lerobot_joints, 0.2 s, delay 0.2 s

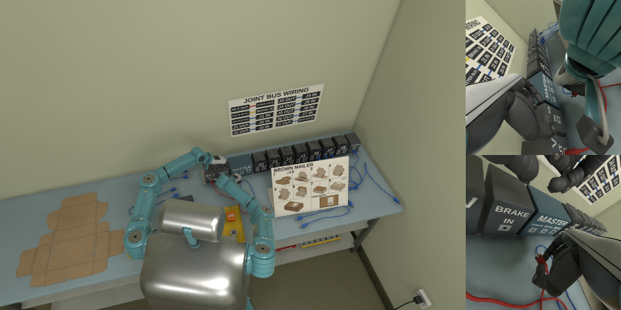R joints 62 2 -67 64 14 -87 83, 590 -47 50, 0 0 -100, 88 -48 0, 3, tips 18 34 107, 18 58 108, 6 45 63. L joints 87 17 -87 61 89 -50 -9, 618 36 155, 0 0 -100, -62 78 0, 14, tips 17 -27 106, 17 -68 108, 6 -44 74. Torso joints 353. Base. Camera -323 -247 1492, 62 14 -78, 15 -99 -5
{"right_j1.pos": 61.7, "right_j2.pos": 1.7, "right_j3.pos": -66.9, "right_j4.pos": 63.7, "right_j5.pos": 14.0, "right_j6.pos": -87.5, "right_j7.pos": 83.0, "right_grip.pos": 3, "right_thumb_x.pos": 18.2, "right_thumb_y.pos": 33.8, "right_thumb_z.pos": 106.5, "right_index_x.pos": 18.4, "right_index_y.pos": 57.8, "right_index_z.pos": 107.8, "right_middle_x.pos": 6.4, "right_middle_y.pos": 45.1, "right_middle_z.pos": 62.8, "left_j1.pos": 87.1, "left_j2.pos": 17.0, "left_j3.pos": -87.3, "left_j4.pos": 61.4, "left_j5.pos": 88.6, "left_j6.pos": -49.9, "left_j7.pos": -9.3, "left_grip.pos": 15, "left_thumb_x.pos": 17.5, "left_thumb_y.pos": -26.6, "left_thumb_z.pos": 106.3, "left_index_x.pos": 17.5, "left_index_y.pos": -67.9, "left_index_z.pos": 107.9, "left_middle_x.pos": 6.3, "left_middle_y.pos": -43.8, "left_middle_z.pos": 74.4, "t1.pos": 352.8, "forward.pos": 0.0, "left.pos": 0.0, "turn_left.pos": 0.0}

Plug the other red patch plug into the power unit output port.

{"right_j1.pos": 61.8, "right_j2.pos": -2.9, "right_j3.pos": -69.8, "right_j4.pos": 52.8, "right_j5.pos": 14.0, "right_j6.pos": -80.3, "right_j7.pos": 84.5, "right_grip.pos": 0, "right_thumb_x.pos": 18.3, "right_thumb_y.pos": 38.8, "right_thumb_z.pos": 104.5, "right_index_x.pos": 19.3, "right_index_y.pos": 52.7, "right_index_z.pos": 104.8, "right_middle_x.pos": 6.4, "right_middle_y.pos": 45.1, "right_middle_z.pos": 62.8, "left_j1.pos": 87.1, "left_j2.pos": 17.1, "left_j3.pos": -87.3, "left_j4.pos": 61.5, "left_j5.pos": 88.6, "left_j6.pos": -49.9, "left_j7.pos": -9.2, "left_grip.pos": 15, "left_thumb_x.pos": 17.9, "left_thumb_y.pos": -26.2, "left_thumb_z.pos": 106.1, "left_index_x.pos": 17.5, "left_index_y.pos": -67.8, "left_index_z.pos": 107.9, "left_middle_x.pos": 6.3, "left_middle_y.pos": -43.1, "left_middle_z.pos": 74.7, "t1.pos": 352.0, "forward.pos": 0.0, "left.pos": 0.1, "turn_left.pos": 0.0}
